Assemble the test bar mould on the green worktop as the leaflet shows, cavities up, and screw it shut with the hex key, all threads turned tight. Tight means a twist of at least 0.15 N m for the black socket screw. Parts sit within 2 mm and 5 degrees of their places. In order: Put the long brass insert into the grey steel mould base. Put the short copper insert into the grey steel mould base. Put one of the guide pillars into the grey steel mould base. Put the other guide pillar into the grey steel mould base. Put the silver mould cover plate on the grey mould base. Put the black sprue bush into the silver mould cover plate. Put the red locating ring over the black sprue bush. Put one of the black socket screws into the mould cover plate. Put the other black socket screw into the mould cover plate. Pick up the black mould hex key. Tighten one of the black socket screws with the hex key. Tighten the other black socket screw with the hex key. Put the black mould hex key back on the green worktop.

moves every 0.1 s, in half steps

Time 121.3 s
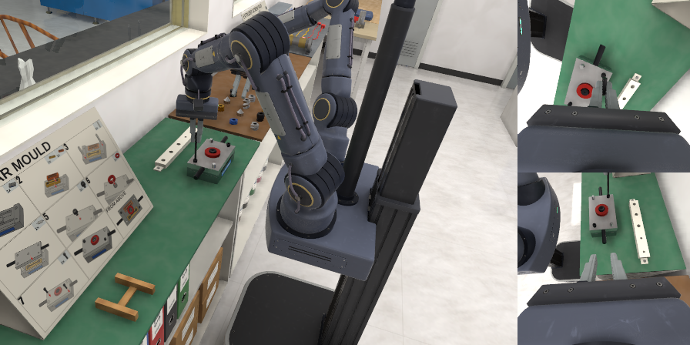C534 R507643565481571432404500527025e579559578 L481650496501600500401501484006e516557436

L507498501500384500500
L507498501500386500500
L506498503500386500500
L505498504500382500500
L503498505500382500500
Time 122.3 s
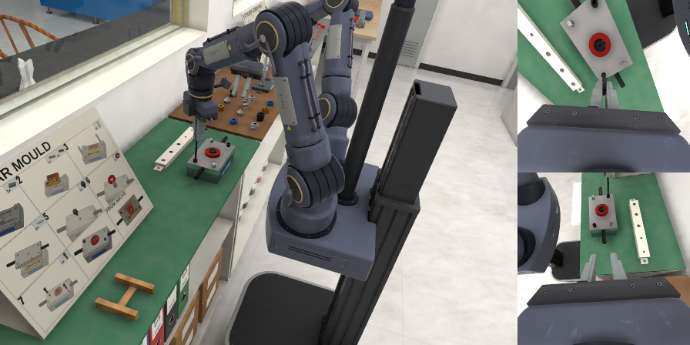C534 R507643565481571432404500527025e579559578 L482650499500600500570500429006e527552447

L494498501500382500500
L496498500500386500500
L495498498500382500500
L496498497500390500500
L498498496501434502500
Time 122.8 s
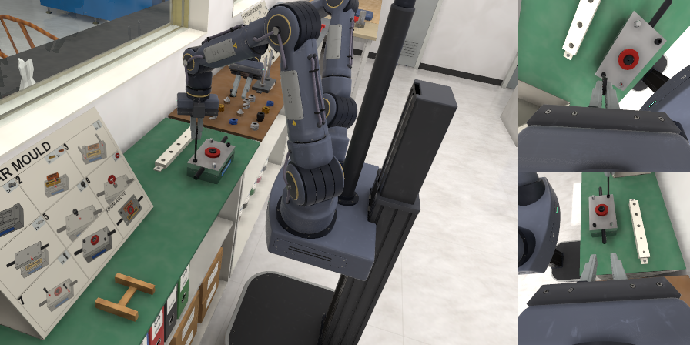C534 R507643565481571432404500527025e579559578 L480650500500600500596500530006e532552455

L500498496501476502500
L501500497500496500500
hold
hold
L504502498
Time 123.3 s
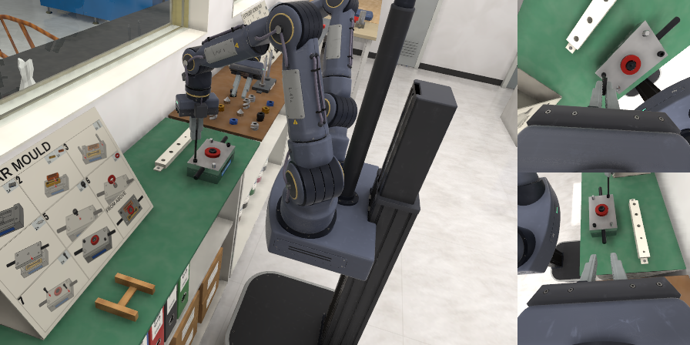C534 R507643565481571432404500527025e579559578 L480650500500600500592500540006e533552456

L503506496
L503510496
L501510497499500498500
L502508499499516498500
L504504500500560500500
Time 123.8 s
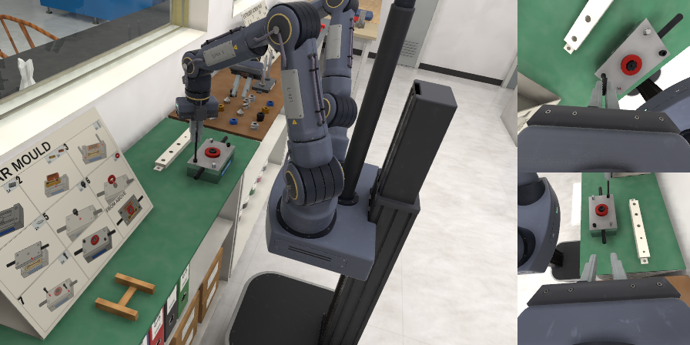C534 R507643565481571432404500527025e579559578 L480652500500600500592500538006e531553457

L508500498500596500500
L508500498502610499500
L507500496502610499500
L506500494502608499500
L506500494500612500500
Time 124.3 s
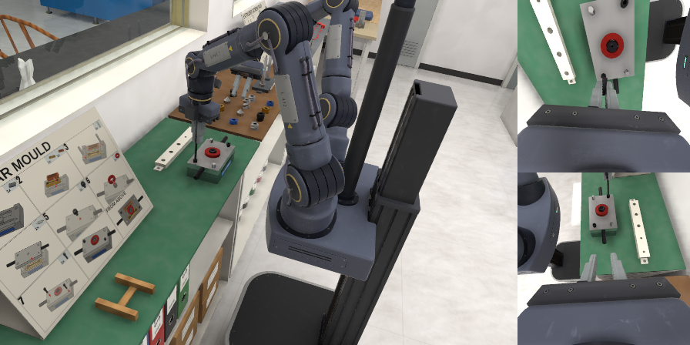C534 R507643565481571432404500527025e579559578 L481653499500600500581500441006e526553450

L505500493500610500500
L505500493500612500500
L502500492500612500500
L502500492499610498500
L501500493499610498500
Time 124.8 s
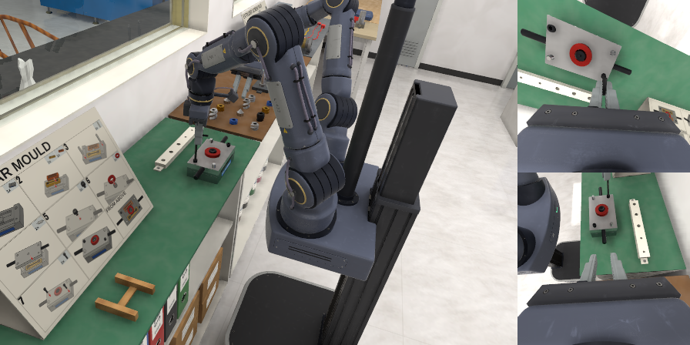C534 R507643565481571432404500527025e579559578 L482653498500600500490500400006e521554443

L500500491500612500500
L498500492500612500500
L498500492500612500500
L497500495500610500500
L495500496500610500500
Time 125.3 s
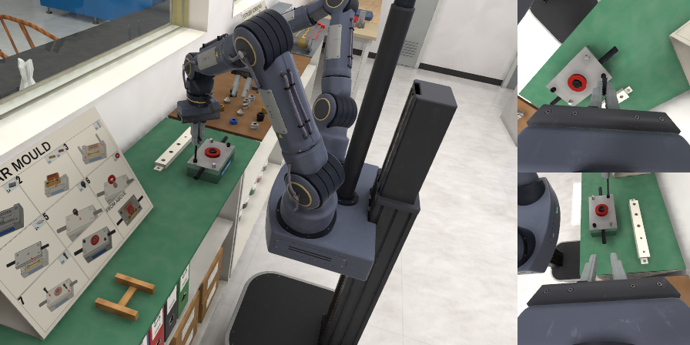C534 R507643565481571432404500527025e579559578 L481653497500600500408500460006e516556437

L496500497500610500500
L496500497500610500500
L496500500500612500500
L496500500500612500500e471520484
L496500502500610500500
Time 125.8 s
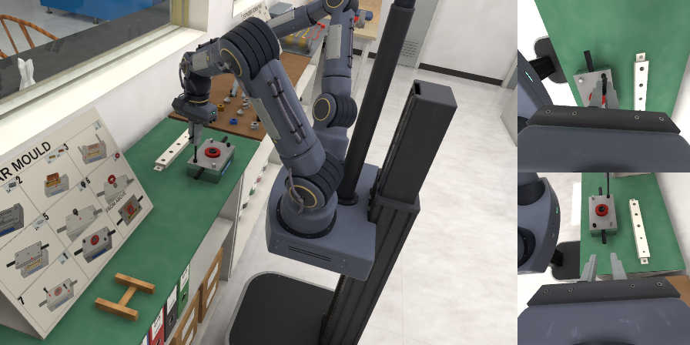C534 R507643565481571432404500527025e579559578 L480653497500600500414500551006e510560433

L498500501502598499500
L500500500502564499500
L502500499501534502500
L502500499500524500500
L500500500500524500500
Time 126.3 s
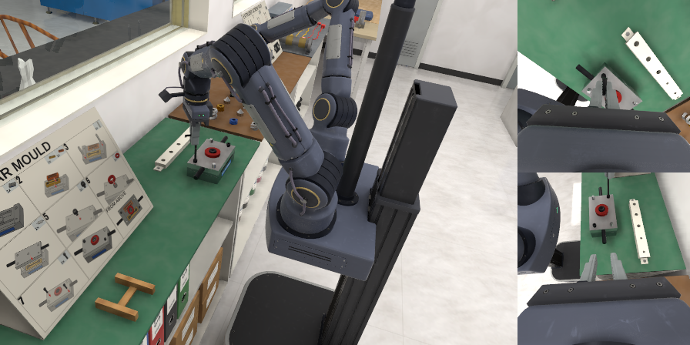C534 R507643565481571432404500527025e579559578 L479653497500600500464500593006e507563431

L500500500500524500500
L502500499500524500500
L502500499500524500500
L502500499500522500500
L501498497500492500500
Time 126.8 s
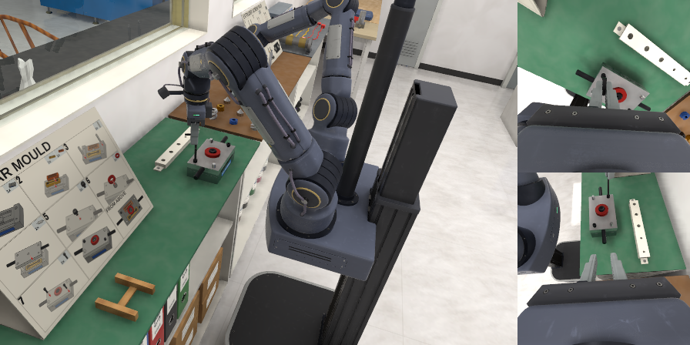C534 R507643565481571432404500527025e579559578 L479653498500600500484500599006e505564430

hold
hold
hold
hold
L501486497500494500500
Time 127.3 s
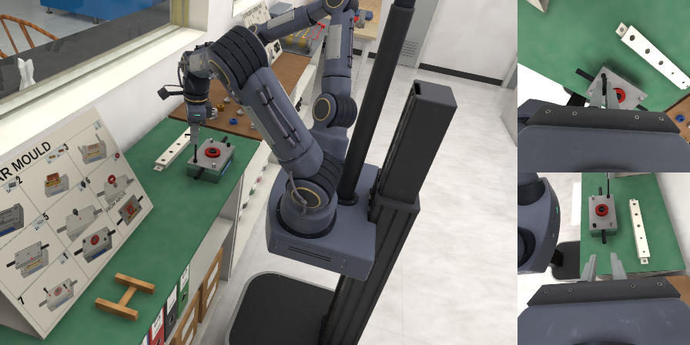C534 R507643565481571432404500527025e579559578 L479653498500600500477500597006e506564430

L501476497500486500500
L504478498501474502500
L504488500500460500500
L505492502500438500500
L507492505500420500500
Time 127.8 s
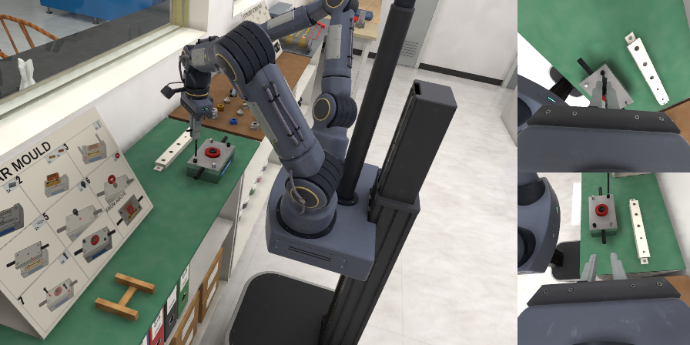C534 R507643565481571432404500527025e579559578 L479649498500600500440500580006e509561431

L512490509498412501500
L515490515498408501500
L517492518500406500500
L521494521500408500500
L526494527500408500500
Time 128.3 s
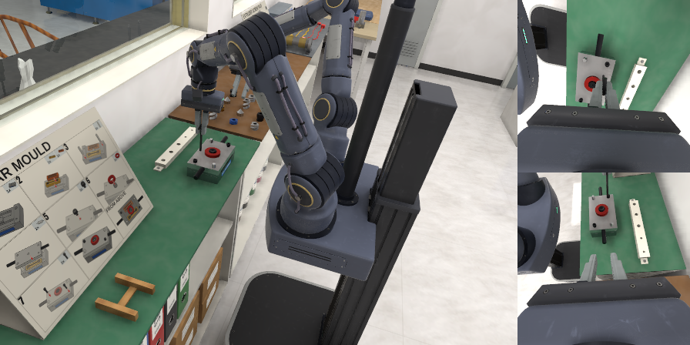C534 R507643565481571432404500527025e579559578 L484647503500600499400500506006e514558437

L529494532500408500500
L530494534500408500500
L531496531500408500500
L529498527500408500500
L525498525502408499500
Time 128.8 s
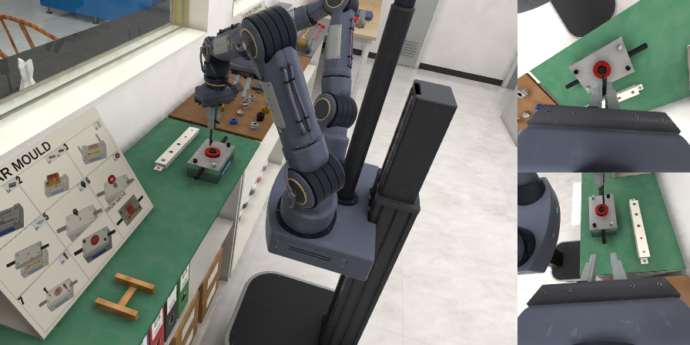C534 R507643565481571432404500527025e579559578 L491646512500600499425500434006e519556446

L523496526502408499500
L527496528500406500500
L531498531500408500500
L532498533500408500500
L529498532500406500500
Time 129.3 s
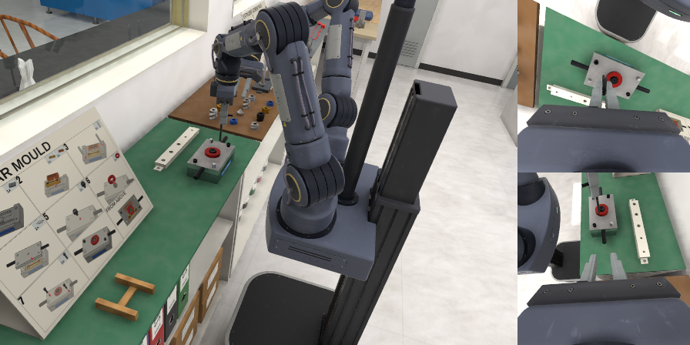C534 R507643565481571432404500527025e579559578 L499645521501600500512500401006e526554455

L526500527500408500500
L523502521501408502500
L520502519501406502500
L514502513500410500500
L509504509500412500500
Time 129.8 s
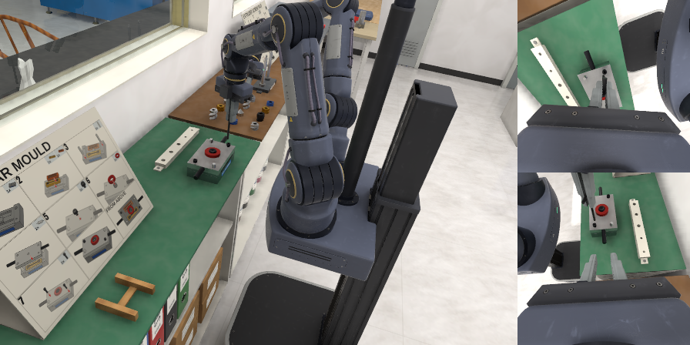C534 R507643565481571432404500527025e579559578 L503646527500600500578500438006e534554463

L506502503500426500500
L504504500500446500500
L502508499500470500500
L501512497
L501508497
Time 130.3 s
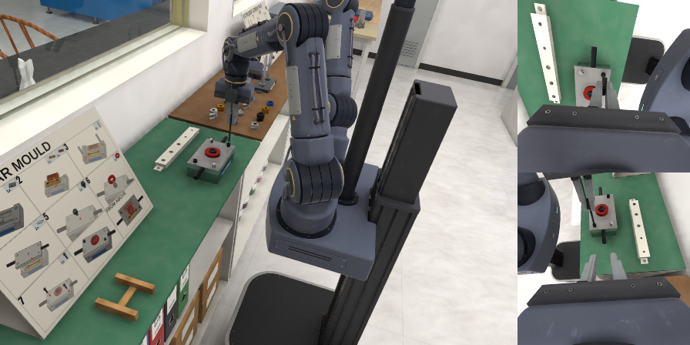C534 R507643565481571432404500527025e579559578 L504649528501600500597500476006e538554466

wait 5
L500498496
hold
hold
hold
L501502497
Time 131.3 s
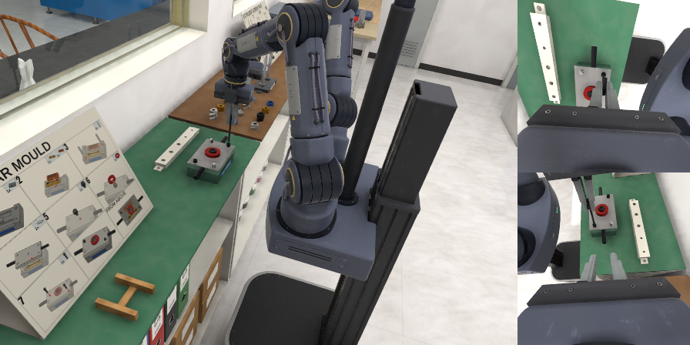C534 R507643565481571432404500527025e579559578 L504649527500600500597500475006e538554466

L501506497
L503510496
L503510496
L502510499501504502500
L504506498501540502500
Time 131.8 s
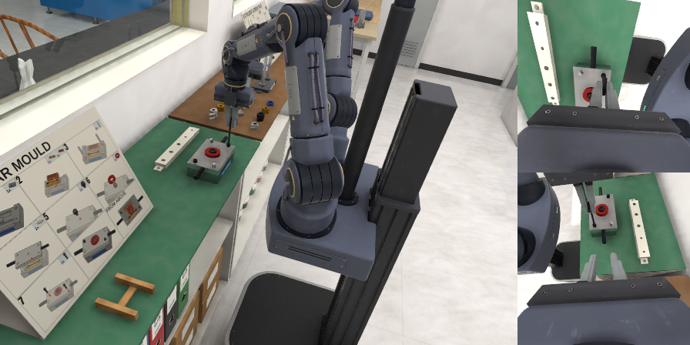C534 R507643565481571432404500527025e579559578 L504652527500600500597500474006e537555467

L507502496501584502500
L506500494500606500500
L505500493499612498500
L505500493501612497500
L504500491502608499500
